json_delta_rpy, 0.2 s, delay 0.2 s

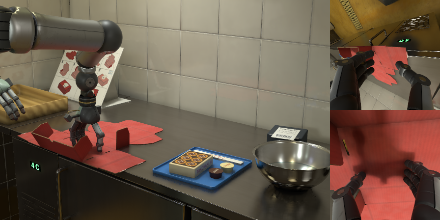R 537 -27 19, 0 1 -100, -1 100 1, 90, tips 0 -55 144, 23 52 146, 0 53 146, -23 53 146. L 428 255 98, 20 -54 -81, 39 81 -44, 50, tips 0 35 145, 23 -33 146, 0 -33 147, -23 -33 147. Base. Camera -558 -1325 632, 73 63 -28, 65 -76 0

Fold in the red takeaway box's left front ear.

{"right": {"grip": 0.70}, "left": {"position": {"x": 5.9, "y": 6.3, "z": -29.5}, "rotation": {"roll": -4.5, "pitch": 4.0, "yaw": 5.7}, "grip": 0.47, "thumb": {"thumb_x": 0.0, "thumb_y": 1.1, "thumb_z": 0.0}}}
